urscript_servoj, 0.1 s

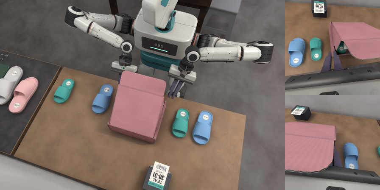R joints 135 39 -112 138 -104 73 102, 437 -126 137, 68 3 -74, 1 -100 -3, 2. L joints 148 52 -112 134 -73 70 85, 382 146 177, 46 -16 -87, 5 -98 21, 9. Torso joints 193. Base. Camera 870 191 1178, -40 -17 -90, -33 94 -3
servoj([2.3594, 0.6762, -1.9533, 2.4135, -1.8233, 1.2815, 1.7741]) # right
rq_move(251) # right
servoj([2.5748, 0.9016, -1.9472, 2.3395, -1.2735, 1.2272, 1.4802]) # left
rq_move(236) # left
set_torso([0.193])
set_base([0.000, 0.000, 0.0000])

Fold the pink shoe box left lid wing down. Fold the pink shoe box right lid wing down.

servoj([2.3549, 0.6801, -1.9553, 2.4058, -1.8130, 1.2755, 1.7623]) # right
rq_move(255) # right
servoj([2.5037, 1.1880, -1.9413, 2.2510, -1.0803, 1.1976, 1.2491]) # left
rq_move(227) # left
